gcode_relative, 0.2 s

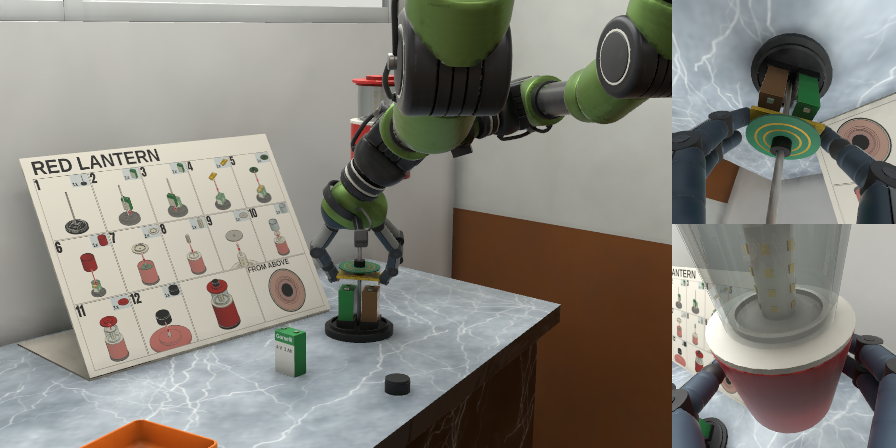R 679 -301 906, 81 50 -31, 52 -85 0, 89, tips 0 -53 146, 12 53 146, -12 53 146. L 580 -145 751, 25 -34 -91, 70 71 -7, 60, tips 0 37 145, 12 -35 148, -12 -46 147. Base. Camera -336 787 1095, 70 -68 -21, -69 -72 0

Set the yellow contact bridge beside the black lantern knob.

T1 G91 G1 X0.0 Y0.0 Z0.0 A0.0 B0.0 C0.0 S73.8
T2 G91 G1 X-0.1 Y0.1 Z28.9 A0.0 B0.0 C0.0 S45.5
